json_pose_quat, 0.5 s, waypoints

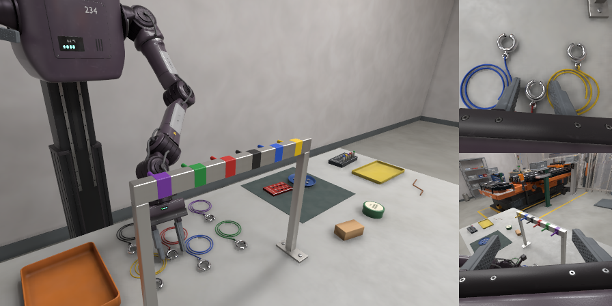R 428 -264 504, 76 63 -17, 63 -77 -4, 110. L 573 -29 19, 53 -13 -84, -25 -97 -1, 46. Camera 1031 -334 492, -62 69 -36, 74 68 3
{"right": {"position": [0.428, -0.264, 0.504], "rotation": [0.231, -0.724, -0.247, -0.601], "gripper": 0.110}, "left": {"position": [0.573, -0.029, 0.019], "rotation": [0.034, 0.951, -0.123, 0.280], "gripper": 0.046}}

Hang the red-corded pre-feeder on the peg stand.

{"right": {"rotation": [0.231, -0.724, -0.247, -0.602]}, "left": {"position": [0.573, -0.029, 0.017], "gripper": 0.006}}
